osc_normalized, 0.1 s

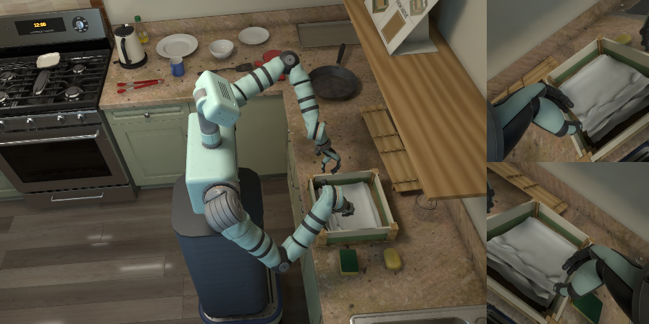R 439 -99 1078, -24 25 -94, 97 0 -24, 27, tips 13 20 104, 18 59 105, 3 59 105. L 438 107 1078, -23 -24 -94, -97 0 24, 27, tips 13 -20 104, 18 -59 106, 3 -59 105. Base. Camera 116 -965 2421, -2 65 -76, 100 -5 -7

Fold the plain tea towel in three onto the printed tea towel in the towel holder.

[-0.005, -0.008, 0.018, 0.006, 0.005, 0.000, 0.02, 0.000, -0.035, 0.000, 0.000, 0.035, 0.000, 0.000, 0.034, 0.000, -0.004, 0.007, 0.014, 0.000, 0.000, 0.000, 0.03, 0.000, 0.035, 0.000, 0.000, -0.035, 0.000, 0.000, -0.034, 0.000, 0.000, 0.000, 0.000]
